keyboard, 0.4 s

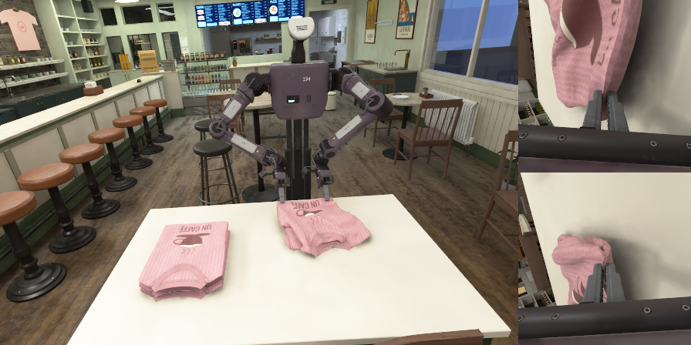R 60 693 1174, 1 64 -77, -4 77 64, 4. L 266 697 1179, 1 64 -77, -4 77 64, 7. Base. Camera 752, -3 42 91, 100 7 0

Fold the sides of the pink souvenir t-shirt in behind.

R> a1 f18 w25 k1 e1 l1 x3 L> a1 f14 w21 k1 e1 l1
